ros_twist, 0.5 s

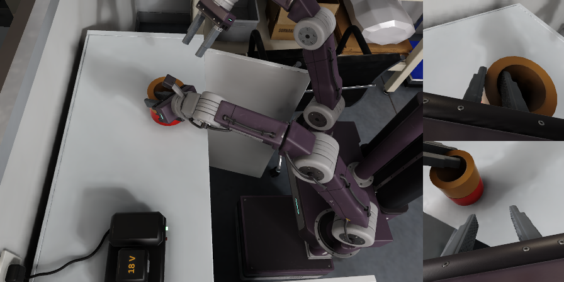R 495 -323 455, 52 38 -76, 59 -81 0, 56. L 608 -146 416, 55 -58 -61, -73 -69 0, 26. Camera 529 431 1147, -9 -51 -85, -100 4 8

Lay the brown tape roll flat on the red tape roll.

right_twist: {linear: {x: 0.000, y: 0.000, z: 0.000}, angular: {x: 0.00, y: 0.00, z: 0.00}}
right_gripper: {position: 0.056}
left_twist: {linear: {x: 0.000, y: -0.001, z: 0.000}, angular: {x: 0.00, y: -0.01, z: 0.00}}
left_gripper: {position: 0.056}
